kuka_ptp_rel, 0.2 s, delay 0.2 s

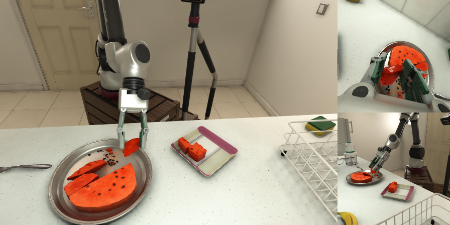R joints -56 11 135 -122 13 -57, 584 387 1015, 51 43 -75, 75 -65 15, 43. Camera 843 691 1412, -66 -46 -60, -61 79 5

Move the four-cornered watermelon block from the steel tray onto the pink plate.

PTP_REL {A1 -6.47, A2 -0.70, A3 0.83, A4 5.34, A5 3.09, A6 -1.63}
GRIP(37.3)
